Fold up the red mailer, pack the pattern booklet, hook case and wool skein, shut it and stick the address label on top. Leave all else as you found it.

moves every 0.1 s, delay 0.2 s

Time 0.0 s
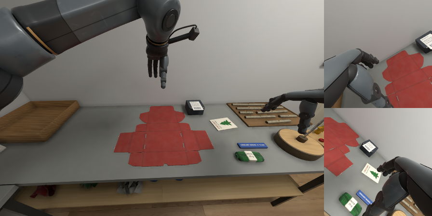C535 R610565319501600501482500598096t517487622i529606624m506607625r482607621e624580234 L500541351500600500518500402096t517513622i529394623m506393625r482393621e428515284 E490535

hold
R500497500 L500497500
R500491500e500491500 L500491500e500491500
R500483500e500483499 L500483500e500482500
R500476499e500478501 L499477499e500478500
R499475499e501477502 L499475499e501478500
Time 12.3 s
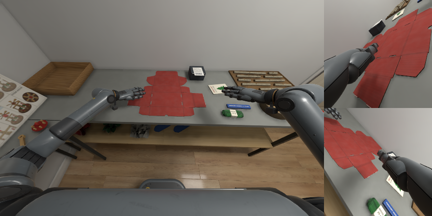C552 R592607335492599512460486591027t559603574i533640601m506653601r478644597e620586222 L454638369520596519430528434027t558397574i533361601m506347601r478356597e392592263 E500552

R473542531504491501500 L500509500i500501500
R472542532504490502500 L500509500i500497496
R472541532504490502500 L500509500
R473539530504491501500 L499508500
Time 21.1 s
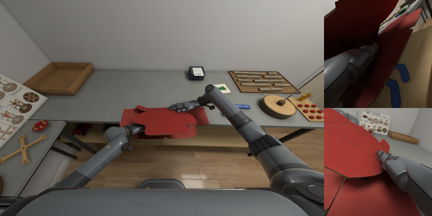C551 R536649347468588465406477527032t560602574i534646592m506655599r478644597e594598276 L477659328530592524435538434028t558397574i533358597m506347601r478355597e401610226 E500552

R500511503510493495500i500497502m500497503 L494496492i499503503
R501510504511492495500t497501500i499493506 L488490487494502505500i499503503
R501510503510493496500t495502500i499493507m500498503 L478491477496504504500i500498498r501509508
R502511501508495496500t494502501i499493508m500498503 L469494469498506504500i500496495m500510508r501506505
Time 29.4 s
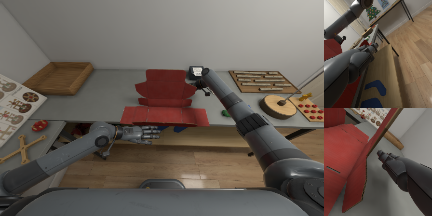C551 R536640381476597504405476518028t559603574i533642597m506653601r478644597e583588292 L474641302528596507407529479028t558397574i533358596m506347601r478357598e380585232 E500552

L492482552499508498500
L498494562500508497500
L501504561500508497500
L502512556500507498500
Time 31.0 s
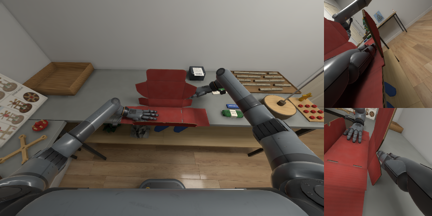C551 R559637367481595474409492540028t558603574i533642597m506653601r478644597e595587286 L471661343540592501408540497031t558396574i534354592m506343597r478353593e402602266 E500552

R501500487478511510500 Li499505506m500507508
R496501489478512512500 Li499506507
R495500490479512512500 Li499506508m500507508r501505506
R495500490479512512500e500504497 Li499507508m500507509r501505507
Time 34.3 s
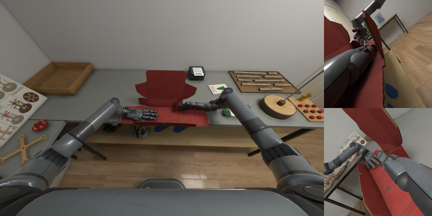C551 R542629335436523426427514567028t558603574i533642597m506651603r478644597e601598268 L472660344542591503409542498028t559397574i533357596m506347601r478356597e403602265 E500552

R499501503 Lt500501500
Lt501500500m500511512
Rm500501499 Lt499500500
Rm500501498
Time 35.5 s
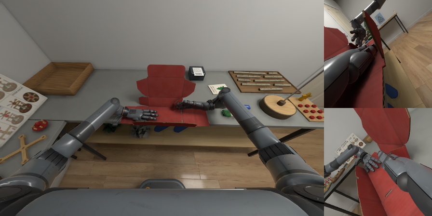C551 R539630337435523428429514569027t558603574i533642597m506650606r478644597e600598269 L472660344542591503409542498028t557397574i533357596m506347601r478356597e403602265 E500552

Rm500505491 Lr501503504
Rm500505491 Lm500511510
Rm500505491 Li499510510
R501504501504498499500m500502496 Lr501504504
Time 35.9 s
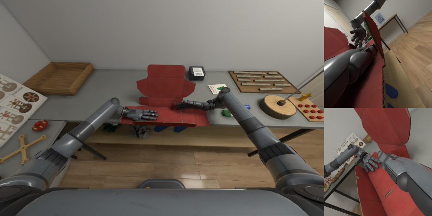C551 R539630337435523428429514569028t558603574i533642597m506653601r478644597e600598269 L472660344542591503409542498029t557397574i533357596m506347601r478355597e403602265 E500552

R501508499510496499500m500501499 Lm500511511
R501512499516493499500m500500501 Li499509509m500512511
R501514499520491498500m500500502 Lr501504503
R501515500522490497500m500499502 Lm500512512r501504504
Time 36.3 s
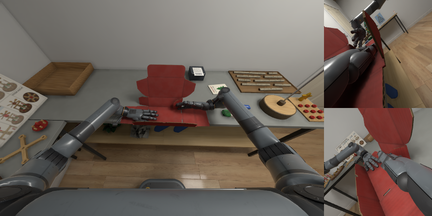C551 R540631336437529428427509568030t558603574i533642597m506656594r478644597e600599269 L472660344542591502409542498028t557397574i533357597m506347601r478356597e403602265 E500552

R501516500524489497500m500499502 Li499508508
R501515502523489498500m500499502
R501514503522490498500m500499502r500501499 Lr501505505
R500513503523491498500m500498504 Li499509509
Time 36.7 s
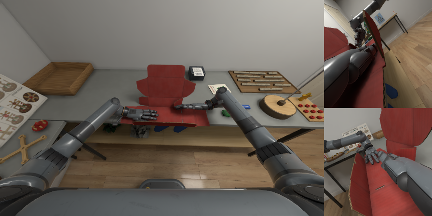C551 R541638336449555434418491556029t558603574i533642597m506655597r478644598e598599270 L472660344542591502409542498028t557397574i533357596m506347601r478356597e403602265 E500552

R499514502525492498500
R499514502526493498500 Lr501506506
R498514502526494498500e506503486
R498512503525495499500e506503485
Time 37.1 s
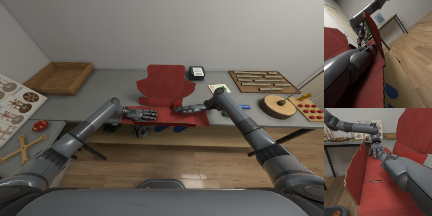C551 R541645337459577452411476538029t558603574i533642597m506654600r478644597e598601268 L472660344542591502409542498028t557397574i533357596m506347601r478356597e403602265 E500552

R498511503523495499500 Lm500512512r501506506
R497512503523495499500
R496513504522496500500
R497518503515497500500 Lr501506507
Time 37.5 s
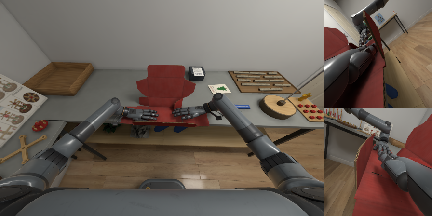C551 R541651339464591482408467519028t558603574i533642597m506653601r478644597e600603261 L472660344542591502409542498028t557397574i533357597m506347601r478357597e403602266 E500552

R497523502507498499500
R498523502 Lr501505506
R498519502500500500500 Lr501504505
R499516501 Li499508508
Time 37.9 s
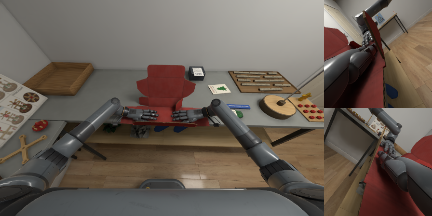C551 R539658340465593502407464506029t558603574i533643596m506654600r478645596e599606257 L472660344542591503409542498028t557397574i533358597m506347602r478356598e403602266 E500552

R499513500t501500500i500498503r500497504
Ri500497504m500495506r500496505 Lr501503504
Rt499500501 L497513499r501504505
Rt500500501i499495506m500494507 L497513498r501506506
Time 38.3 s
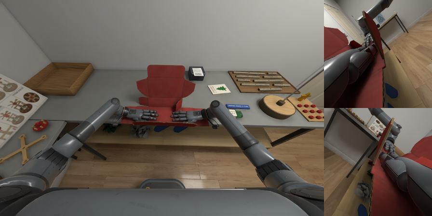C551 R539660341460592504408460506031t558603573i534646592m506657597r478647593e597607258 L472660344541591503409541498028t557397574i533358597m506347602r478356598e403602266 E500552

R497512497i499495506m500493508r501495506 L495513494i499508508m500511511r501504504
R495512492i499494507m500493508r501494506 L493513490r501507507
R493512488498499494500t501499500m500493508r501494507 L491513485r501504504e488495491
R492512485t501500500i499494507m500492509r501493507 L489513482499501507500r501503503
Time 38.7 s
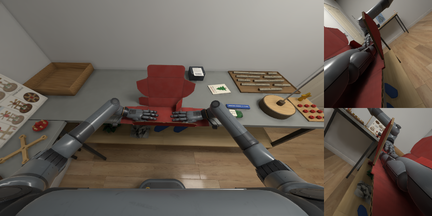C551 R538660341460591504409459506031t558603574i534645593m506656598r478647594e597608257 L471660343541591503409541497028t557397574i533358597m506347602r478356598e402602265 E500552

R494512488i499494508r501494507 L491513486
Ri499493508m500491510 Lm500512512r501504504
Ri499494507r501494507
R500512497i499492508m500490510r501493508 L497513496
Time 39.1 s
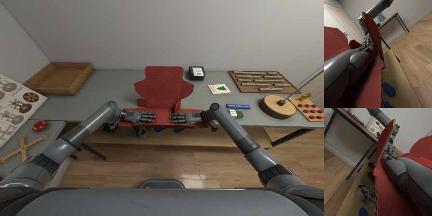C551 R536660337459591504409459506030t558603574i534645594m506655598r478646594e598608254 L469660339541591503409541495028t557397574i533357596m506347601r478355597e398601261 E500552

Rm500490511r501493508 L497512496
Rm500490511r501492509 L497506496
Rt500500501i499493508 L496499496
Rm500490511 L493489496498502506500m500512511r501504504
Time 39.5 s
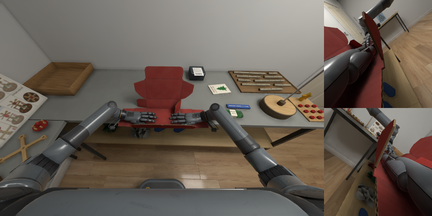C551 R536660337459591504409459506029t558603574i533644595m506654599r478645595e598608253 L469660339541591503409541495028t557397574i533357596m506347601r478356597e398601260 E500552

Rt501499501i499492509m500489511 L487481497496502506500
Rt499500500m500489511r501492509 L471480498492500506500i500501501m500509507r500498498
Rt500500499 L455484498486499505500i501494494m500496497r500496497
Rr501492508 L445487498483498505500i501493493m500492493r500496496
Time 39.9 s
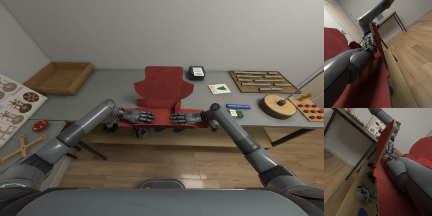C551 R536660337458591504409458506029t558603575i533643596m506654600r478645596e598608253 L466654337536593499407536495019t557397574i532365604m506357611r479360601e395598260 E500552

L443488497481498505500i501494494m500490491e488478508
Ri499492508m500489511 L454488492478496503500m500493492
L467489485476494502500i500499499
L479490480474493501500r500501500
